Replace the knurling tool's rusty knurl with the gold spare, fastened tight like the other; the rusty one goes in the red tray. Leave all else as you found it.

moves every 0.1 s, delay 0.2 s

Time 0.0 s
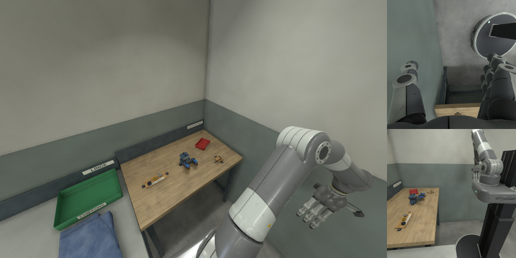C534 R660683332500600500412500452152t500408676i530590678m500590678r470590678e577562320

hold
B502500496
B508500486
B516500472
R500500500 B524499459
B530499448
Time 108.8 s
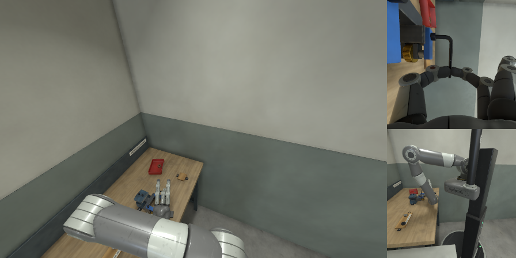C534 R455700365498499600501400499000t500486658i530617664m500507661r470619662e427606291

R500498501t500507496i500498501r500494504
R500498500m500489493
R500496499t500508496i500499501m500488493r500496502
R500495500t500508495m500487492r500495503
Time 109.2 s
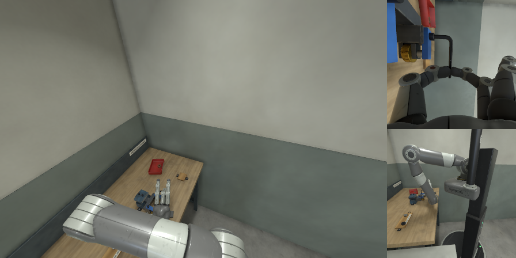C534 R455699365498499600501400499000t500486658i530613667m500507661r470612667e427605291

R501494501i500503498m500486491r500494504
R501494501
R500495500t500509494i500499500m500485490r500495503
hold
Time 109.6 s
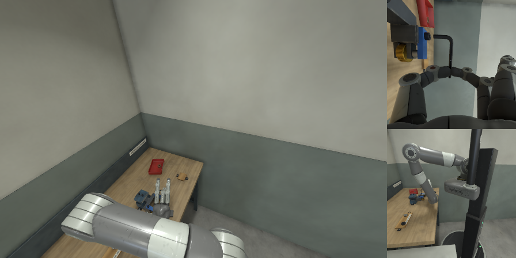C534 R455697365498499600501400499000t500486658i530614666m500507661r470607670e427603291

Rt500510494i500498501m500484489r500496502
Ri500494504m500483489r500496502
Rt500511494i500492505m500482488r500496502
R500497500
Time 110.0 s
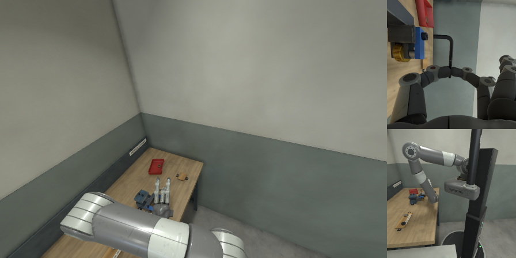C534 R455696365498499600501400499000t500486658i530611668m500507661r470602673e428602291

R500489501499500500500t500512493i500494503m500481487r500497502
R499483504497500503500i500495503m500480486r500496502
R495482511492501509500i500494503r500496502
R491487517488502514500i500494503
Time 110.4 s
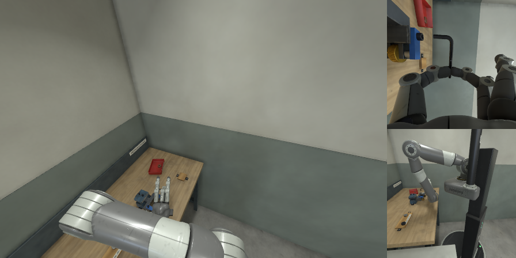C534 R455693366498500600502400500000t500486658i530603672m500507661r470599674e428600291

R493495518487503515500e534457542
R495501515488503514500i500496502r500498501e538468551
R496502515489502513500e541475551
R497502515489502513500e545479548
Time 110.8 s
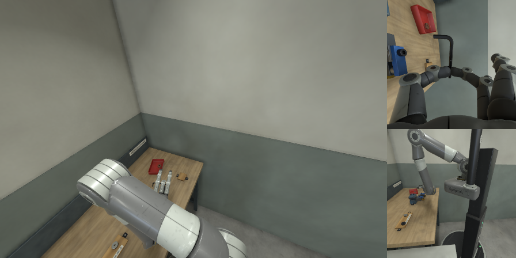C534 R451689372500517599522404517000t500486658i530597675m500507661r470596676e439581303

R499503514489503512500e546483544
R501503513490504512500e547487541
R503503513490504512500e549490538
R504504513490504511500e551492536
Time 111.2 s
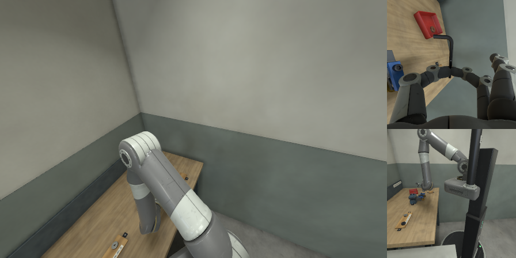C534 R450691379500535594542415531000t500486658i530595676m500507661r470595676e463570328

R506504511489505511500e552496532
R508504509489506512500e554498529
R509504509489506512500e555501526
R510505509489506511500e556504523
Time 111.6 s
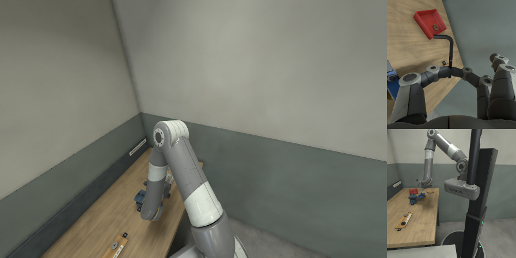C534 R453693384501549587559430539000t500486658i530595676m500507661r470595676e486568343

R512506507489507511500e558507521
R515506505488509512500e560509517
R516506505487510512500e561510513
R518508505485512513500e562512509
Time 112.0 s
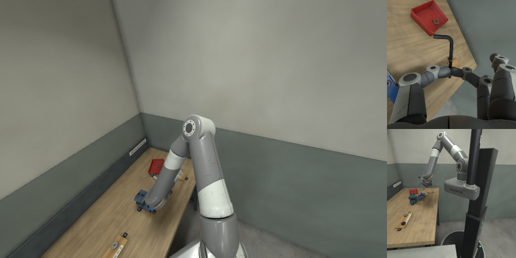C534 R458696387501564577575448542000t500486658i530595676m500507661r470595676e511570352

R520510506483516515500e563515505
R519511507481519515500e564524504
R516512511479521514500e562536505
R514514516478523513500e550537504
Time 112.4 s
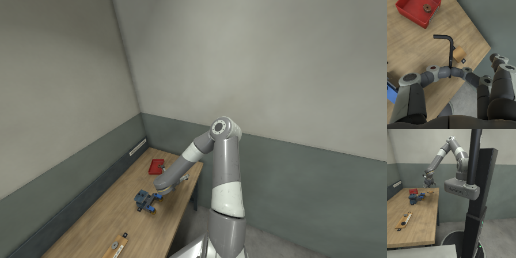C534 R466700389502582558592476531000t500486658i530595676m500507661r470595676e538578355

R512516519479524511500e534534504
R510516519479525509500
R510517519479525507500
R509520519480524505500
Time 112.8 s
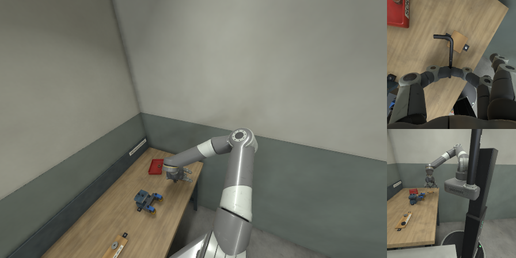C534 R472707396503596527600497498000t500486658i530595676m500507661r470595676e554593358

R508526516483521503500
R505528511488516501500i500499500m500480485
R503525505494508500500e495524507
R502518501
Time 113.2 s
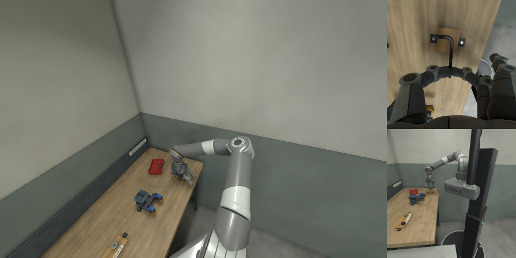C534 R475718402502600500594498467000t500486658i530595676m500507661r470595676e554607362

R500510500500500500500
R500504500
R500501500501500500500
hold
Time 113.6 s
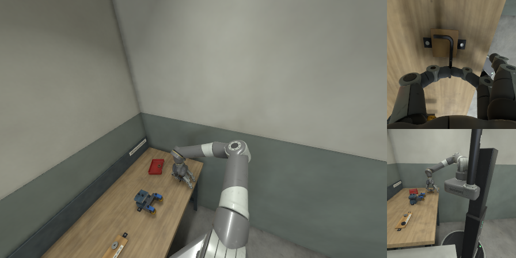C534 R475723403502600498594497465000t500486658i530594676m500507661r470595676e553612363

hold
R500503500500500499500
R500507500
R500510500500500499500
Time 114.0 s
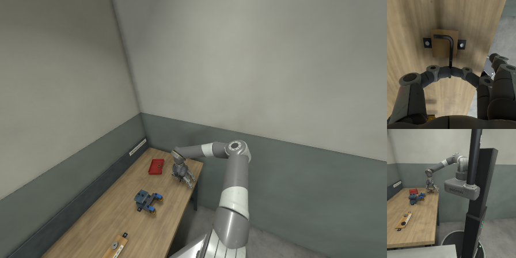C534 R475724403503600499594497465000t500486658i530594676m500507661r470595676e553612363

R500511500
R500509500
R500507500
R500504500
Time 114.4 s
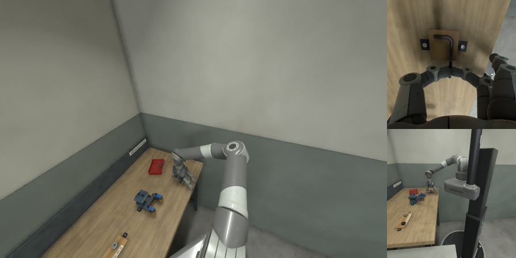C534 R476728403504600499594496465000t500486658i530594676m500507661r470595676e551614364

R500503500
hold
hold
hold
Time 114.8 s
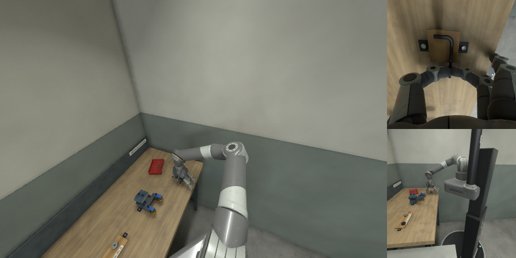C534 R476730403504600499594496465000t500486658i530594676m500507661r470595676e551615364

Rt500506497m500489493
Rt500500499m500499500
Rt500498500m500501500
Rt500497500m500503500
Rt500496500m500505500
Rt500492500i500509496m500511500r500508496
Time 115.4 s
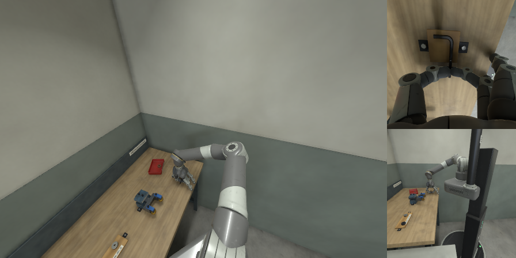C534 R476730403504600499594496465000t500485658i530594676m500507661r470595676e551615364

Ri500519490m500511500r500517491
Rt500496500i500520489r500520489
Ri500516489r500517489
Ri500511492m500501499r500512491
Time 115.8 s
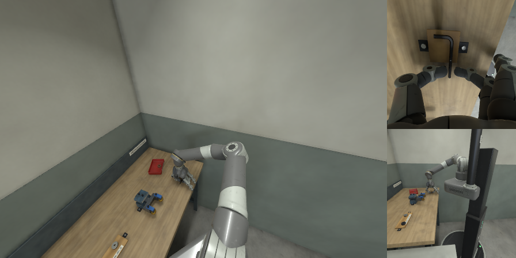C534 R476730403504600499594496465017t500478658i530610669m500518661r470609669e551615364

Ri500505496r500509493
Rr500507494
R500499499i500505496
R499498500i500505495r500502498
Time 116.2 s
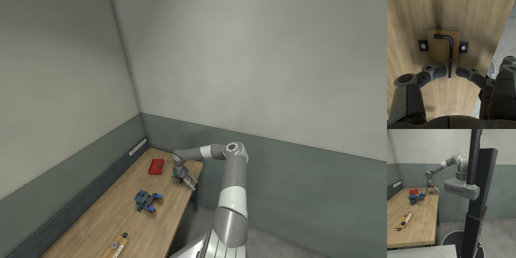C534 R476730403504600499594496465018t500478658i530619662m500519660r470622659e551615364

R500494500i500505495
R500490500r500503497
R500486499499500500500i500503497e503494498
R500482499e502491498
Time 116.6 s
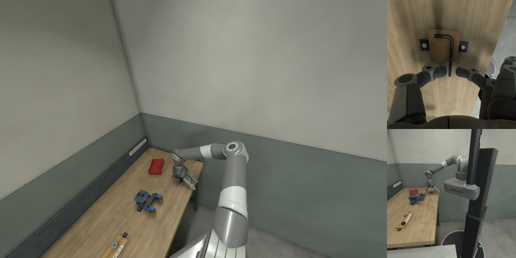C534 R475727403504600499594496465018t500478658i530620661m500519660r470622659e551613364

R501474497i500503497e504484496
R503463492i500503497e509476492
R505456484i500503497e513471488
R507455479i500503497e515468485
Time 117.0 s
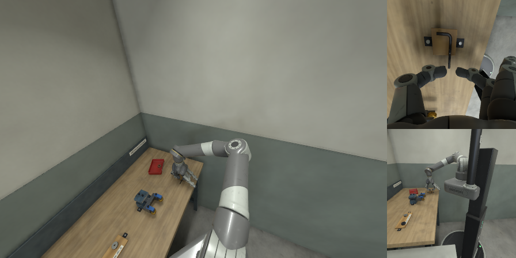C534 R476715401504600498594496465018t500478658i530618663m500519660r470622659e554606361

R507462480i500503497e513473486
R505473486i500504496e509481489
R503484492e505490494
R501494496i500506495
